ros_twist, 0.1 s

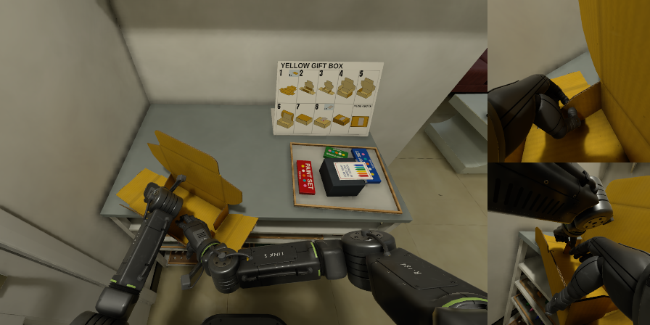R 355 173 830, 17 51 -84, 86 34 39, 81, tips 13 -11 103, 18 88 104, 4 90 105, -10 90 102, -23 86 87. L 529 275 798, 45 -9 -89, -36 -93 -9, 0, tips 18 -31 90, 16 -42 91, 6 -38 53, -9 -36 47, -18 -35 42. Base. Camera 129 3 1455, 63 0 -78, 0 -100 0

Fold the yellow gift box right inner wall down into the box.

right_twist: {linear: {x: 0.054, y: -0.092, z: -0.002}, angular: {x: -0.02, y: -0.03, z: 0.05}}
right_gripper: {position: 0.081}
right_thumb: {thumb_x: 0.000, thumb_y: 0.000, thumb_z: 0.000}
right_index: {index_x: 0.000, index_y: 0.000, index_z: 0.000}
right_middle: {middle_x: 0.000, middle_y: 0.000, middle_z: 0.000}
right_ring: {ring_x: 0.000, ring_y: 0.000, ring_z: 0.000}
right_little: {little_x: 0.000, little_y: 0.000, little_z: 0.000}
left_twist: {linear: {x: -0.004, y: -0.001, z: 0.004}, angular: {x: -0.01, y: 0.00, z: 0.18}}
left_gripper: {position: 0.000}
left_thumb: {thumb_x: 0.000, thumb_y: 0.000, thumb_z: 0.000}
left_index: {index_x: 0.000, index_y: 0.000, index_z: 0.000}
left_middle: {middle_x: 0.000, middle_y: 0.000, middle_z: 0.000}
left_ring: {ring_x: 0.000, ring_y: 0.000, ring_z: 0.000}
left_little: {little_x: 0.000, little_y: 0.000, little_z: 0.000}
cmd_vel: {linear: {x: 0.000, y: 0.000}, angular: {z: 0.00}}
